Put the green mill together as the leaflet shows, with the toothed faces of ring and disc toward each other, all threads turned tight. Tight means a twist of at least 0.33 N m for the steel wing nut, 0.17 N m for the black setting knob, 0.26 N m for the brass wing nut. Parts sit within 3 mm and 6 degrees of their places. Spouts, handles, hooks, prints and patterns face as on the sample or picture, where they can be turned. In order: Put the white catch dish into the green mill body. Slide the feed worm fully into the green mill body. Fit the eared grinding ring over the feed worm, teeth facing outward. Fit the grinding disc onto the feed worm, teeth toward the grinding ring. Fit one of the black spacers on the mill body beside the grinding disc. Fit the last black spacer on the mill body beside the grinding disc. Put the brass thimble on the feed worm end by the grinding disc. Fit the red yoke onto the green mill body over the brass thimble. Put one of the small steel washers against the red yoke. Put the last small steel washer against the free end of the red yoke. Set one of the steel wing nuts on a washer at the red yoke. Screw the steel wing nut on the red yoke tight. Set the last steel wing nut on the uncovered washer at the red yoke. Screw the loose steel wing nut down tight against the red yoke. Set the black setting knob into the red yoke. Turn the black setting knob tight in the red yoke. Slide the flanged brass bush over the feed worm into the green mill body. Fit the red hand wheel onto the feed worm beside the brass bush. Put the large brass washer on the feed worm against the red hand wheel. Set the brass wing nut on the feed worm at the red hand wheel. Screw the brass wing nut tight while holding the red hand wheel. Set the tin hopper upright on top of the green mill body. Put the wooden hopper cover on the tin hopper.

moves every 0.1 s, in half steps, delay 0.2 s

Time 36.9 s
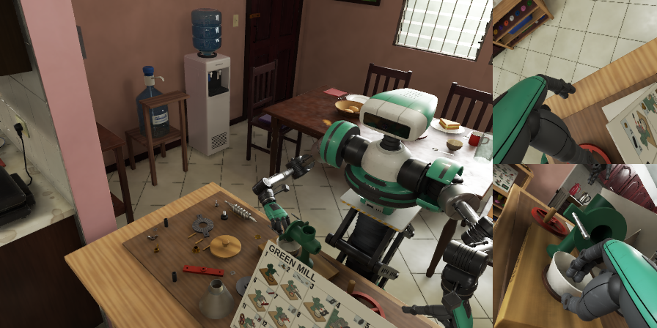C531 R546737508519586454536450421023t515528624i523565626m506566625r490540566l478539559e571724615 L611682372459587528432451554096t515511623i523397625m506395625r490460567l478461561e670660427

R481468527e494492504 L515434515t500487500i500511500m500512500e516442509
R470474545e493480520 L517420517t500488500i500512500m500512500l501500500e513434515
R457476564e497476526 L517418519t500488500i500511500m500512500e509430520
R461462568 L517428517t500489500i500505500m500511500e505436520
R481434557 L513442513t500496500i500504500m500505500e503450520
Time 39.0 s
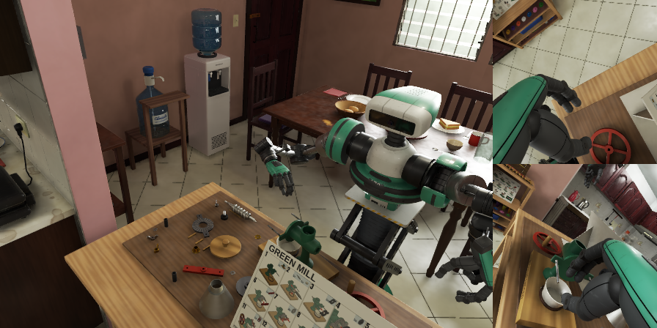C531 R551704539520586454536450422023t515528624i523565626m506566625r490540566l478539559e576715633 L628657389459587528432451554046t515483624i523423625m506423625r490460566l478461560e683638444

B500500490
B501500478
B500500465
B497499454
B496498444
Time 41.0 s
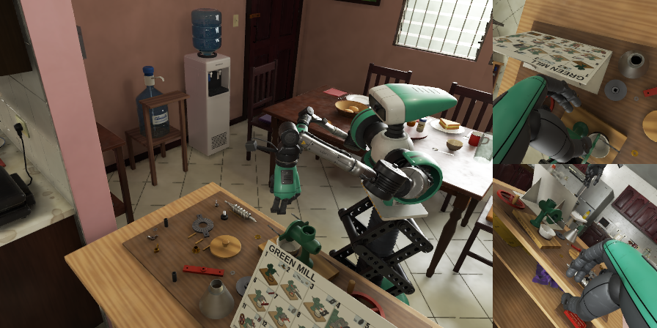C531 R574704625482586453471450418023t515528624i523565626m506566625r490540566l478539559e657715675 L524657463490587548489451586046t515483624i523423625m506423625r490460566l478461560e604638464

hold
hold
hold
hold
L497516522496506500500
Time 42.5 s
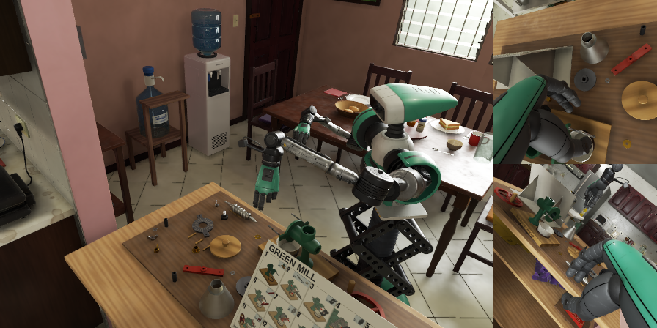C531 R574704626482587453471450419023t515528624i523565626m506566625r490540566l478539559e659715675 L518686498500595532522469592046t515483624i523423625m506423625r490460566l478461560e598646466

L486570587486526505500
L486570587486524505500e466510550
L486568587486524505500
L486568587486524505500
L488570587486526505500
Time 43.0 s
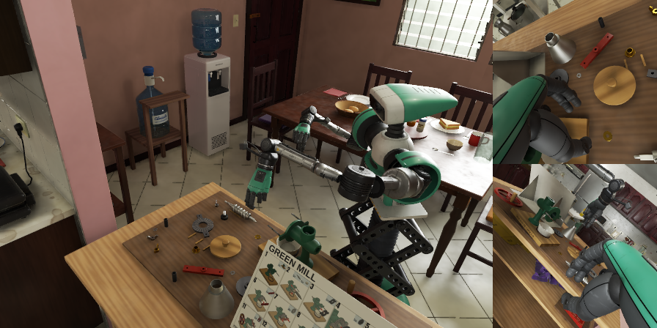C531 R574704626482587453471450418023t515528624i523565626m506566625r490540566l478539559e659715675 L514704520502598519544482588046t515483624i523423625m506423625r490460566l478461560e589650478

L486570589486526505500
L486570587486524505500
L488568587488524505500e480526577
L488566583488524505500
L489556571490520504500
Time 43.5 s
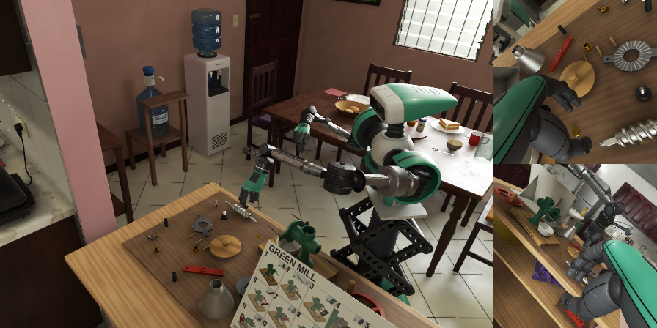C531 R574704626482587453471450418023t515528624i523565626m506566625r490540566l478539559e659715675 L510724544502600505565495576046t515483624i523423625m506423625r490460566l478461560e582658496

L493544554492516504500
L495524530
L498508510498504502500
hold
hold
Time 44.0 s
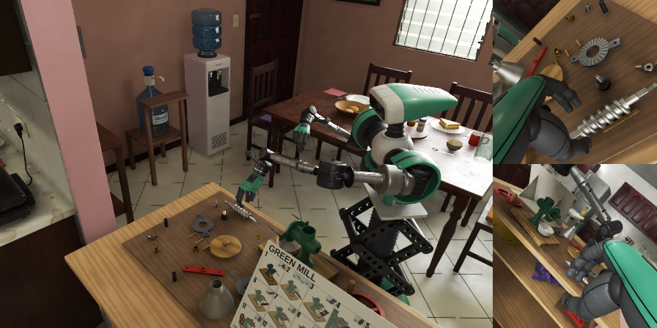C531 R574704626482587453471450419023t515528624i523565626m506566625r490540566l478539559e659715675 L508732554500600500572500569046t515483624i523423625m506423625r490460566l478461560e581664508

hold
hold
L494516498500498500500
L488534499500496500500
L484556499500496500500
L484564501500496500500
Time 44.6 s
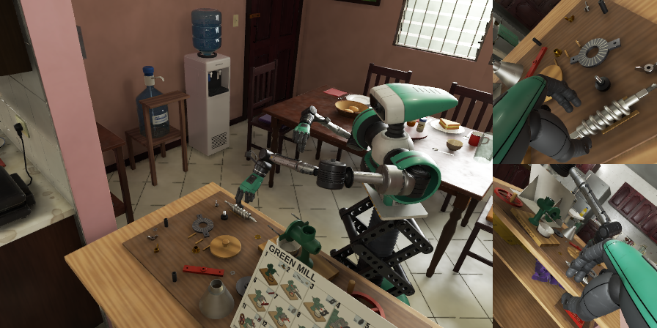C531 R574704626482587453471450419023t515528624i523565626m506566625r490540566l478539559e659715675 L507735553500600500571500570046t515483624i523423625m506423625r490460566l478461560e580666509

L488558499
L496542500
L500522500
hold
hold
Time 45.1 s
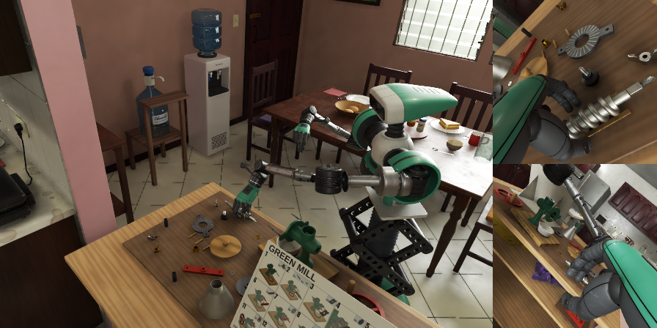C531 R574704626482587453471450419023t515528624i523565626m506566625r490540566l478539559e659715675 L505748553500600500570500571046t515484624i523423625m506423625r490460566l478461560e581674514

Lt500497500i500502500m500503500
Lt500494500i500504500m500505500
Li500504500
Lt500495500i500504500m501505500
Lt500496500i500504500m501505500
Lt500496500i500504500m500505500
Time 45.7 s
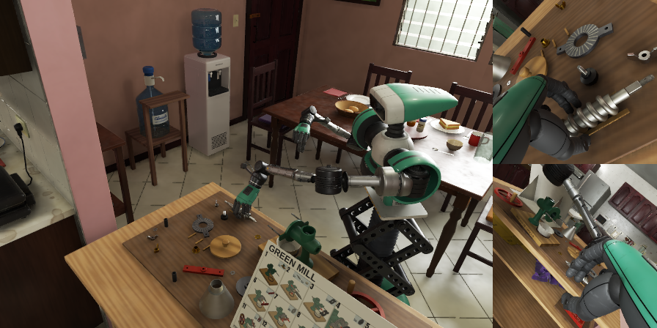C531 R574704626482587453471450419023t515528624i523565626m506566625r490540566l478539559e659715675 L505748553500600500570500571035t515478624i523427625m506428625r490460566l478461560e581674514

Lt500501500i500504500m499500500
Li500504500
Lt500494499i500501500m500503499
Lt501482496i499505499m500509497r500500498l500500498
Lt502472492i499510497m500513495r500500497l501500497
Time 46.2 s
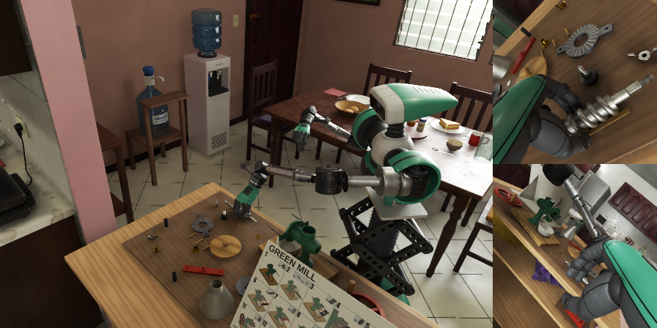C531 R574704626482587453471450419023t515528624i523565626m506566625r490540566l478539559e659715675 L505748553500600500570500571032t515478625i524431625m506430625r490460566l478461560e581674514

Lt503470490i499513496m500515494
Lr500500497l501499497
Lr500500497
Ll500500498
Lr500500497l500500498
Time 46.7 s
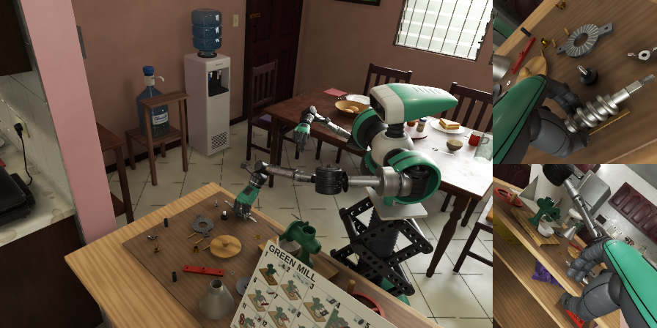C531 R574704626482587453471450419023t515528624i523565626m506566625r490540566l478539559e659715675 L505748553500600500570500571029t515475624i524431625m507431625r490460561l479460555e581674514

hold
L500498500r500499497l500499498
L500490500
L500482500e498484498
L500476500r500499498l500499498e498480498
L500472500
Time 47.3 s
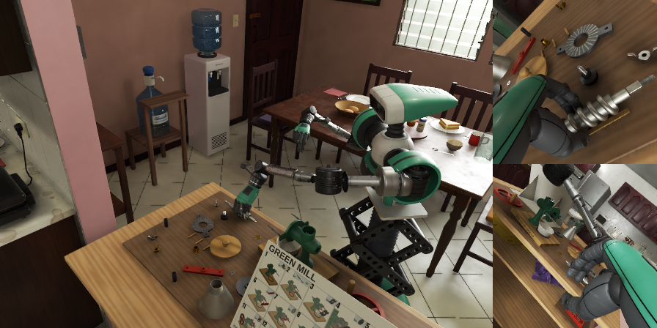C531 R574704626482587453471450419023t515528624i523565626m506566625r490540566l478539559e659715675 L505747553500600500570500571029t515475624i524431625m507431625r490459558l478459553e581673514

L500464500
L500460498r499498499
L502458498
L502460500
L500470500
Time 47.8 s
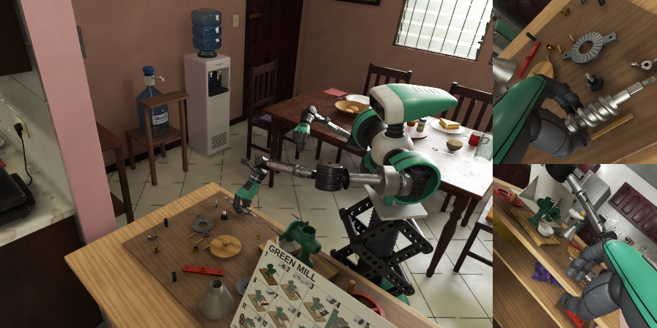C531 R574704626482587453471450419023t515528624i523565626m506566625r490540566l478539559e659715675 L505740553500600500570500571029t515475624i524431625m507431625r490458556l478458551e580668512

hold
hold
hold
L502478500
L502458500
L500446500
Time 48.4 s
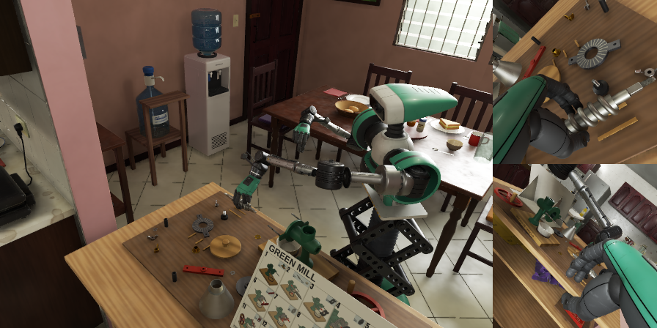C531 R574704626482587453471450419023t515528624i523565626m506566625r490540566l478539559e659715675 L505735553500600500570500572029t515475624i524431625m507431625r490457556l478458551e580666511

L502452500
L502466500
Lt504472490i498513496e500486502
L500496500
hold
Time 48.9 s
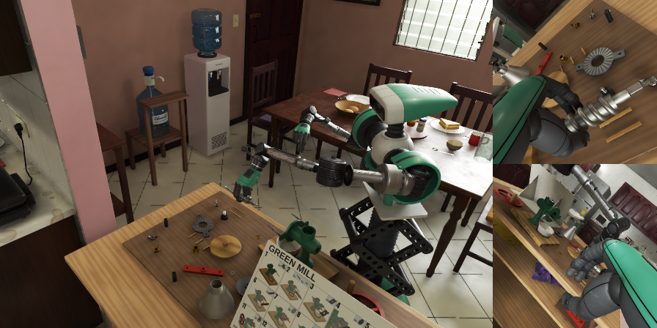C531 R574704626482587453471450419023t515528624i523565626m506566625r490540566l478539559e659715675 L505725553500600500570500571029t515475624i524431625m507431625r490457556l478458551e581662510

B500500501
B503496509
B508488523
B514480540
B519473555
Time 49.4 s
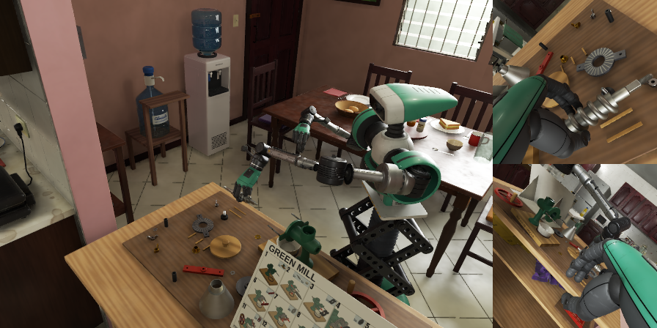C531 R572704624483587453473450418023t515528624i523565626m506566625r490540566l478539559e655715676 L504725550500600500568500573029t517475624i524431625m507431625r490457556l478458551e581661510

B524469565
B526466571
L500498498502500500500 B526466572
B525467569
L502496500t501473491 B522471561
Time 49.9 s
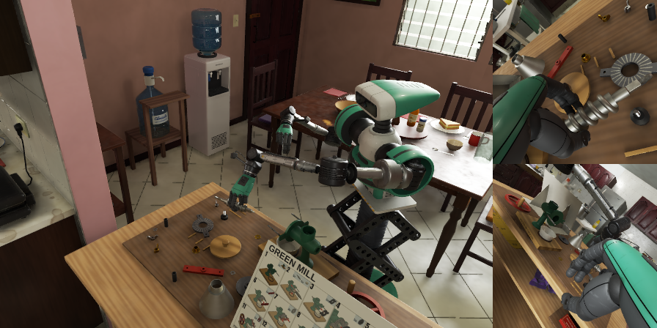C531 R546704617495586450493450414023t515528624i523565626m506566625r490540566l478539559e616715686 L498726530500600500549500587029t517475624i524431625m507431625r490457556l478458551e582661507

B517477549
B511484534
B506492517
B505494504
B510487499
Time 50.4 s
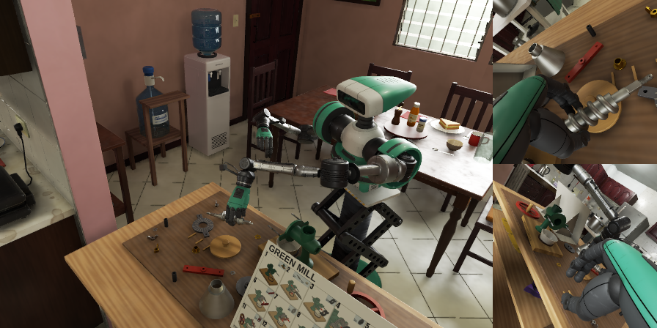C531 R531705609503586450506450414023t515528624i523565626m506566625r490540566l478539559e589715688 L496726515500600500535499593029t517475624i524431625m507431625r490457556l478458551e584661506

B519475499
B527464500
B532458500
B533456500
B531460500
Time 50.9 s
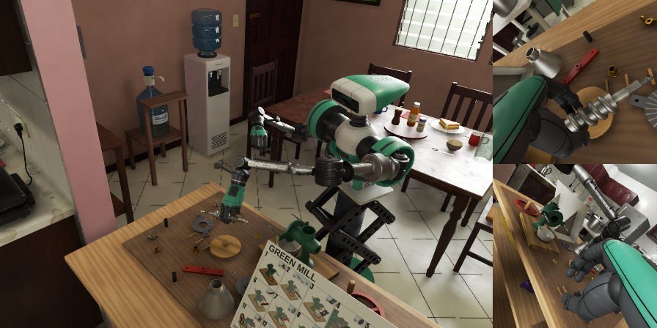C531 R516704617502587450506450414023t515528624i523565626m506566625r490540566l478539559e574715696 L482726523500600500535500593029t516475624i524431625m507431625r490457556l478458551e569661514

B525467500
B518477500
B509488500
hold
hold
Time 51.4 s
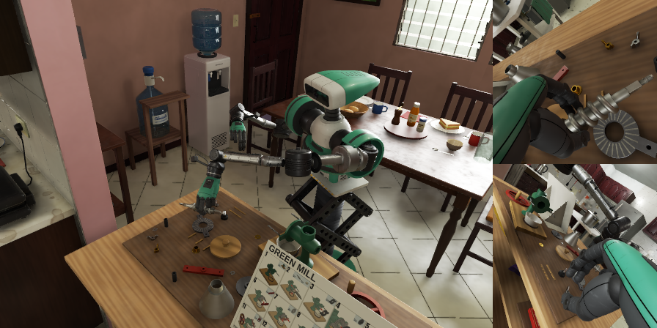C531 R499705626503586450506450414023t515528624i523565626m506566625r490540566l478539559e557715705 L464726532500600500535500594029t516475624i524431625m507431625r490457556l478458551e552661523

hold
hold
hold
hold
hold
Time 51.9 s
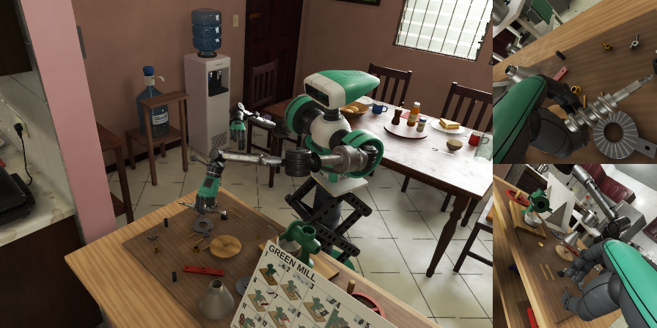C531 R499704625502587450506450414023t515528624i523565626m506566625r490540566l478539559e558715705 L465726532500600500535500594029t516475624i524431625m507431625r490457556l478458551e552661523

hold
hold
hold
L502494500500506496500
L504492500502512490500
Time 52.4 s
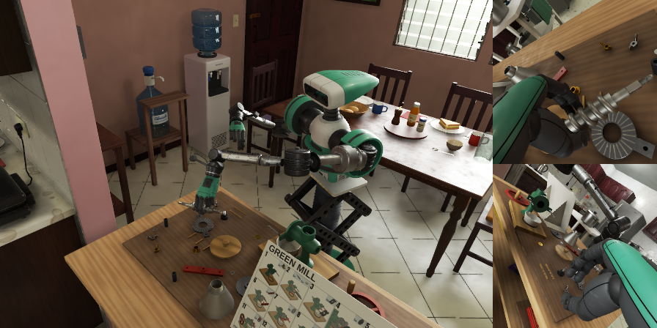C531 R500704625502587450506450414023t515528624i523565626m506566625r490540566l478539559e558715705 L465725532500600500535500594029t516475624i524431625m507431625r490457556l478458551e552661523

L506488500501518484500
L508486500503524478500
L508484500503528476500
L508484498503528476500
L510484500503528476500
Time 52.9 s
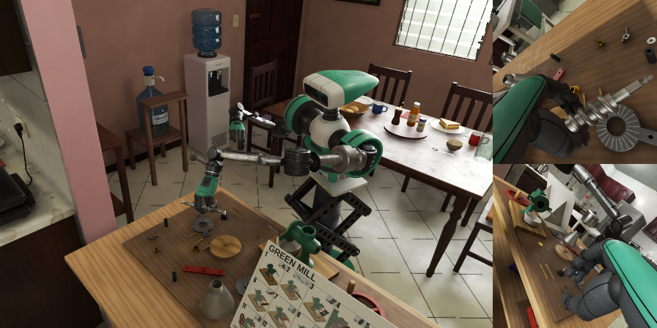C531 R499704625502587450506450414023t515528624i523565626m506566625r490540566l478539559e558715705 L467724531514599501548493587029t516475624i524431625m507431625r490457556l478458551e552661523

L510486500503530476500
L512486499503530476500
L512488499503530476500
L514488499505530476500
L514490499505530478500
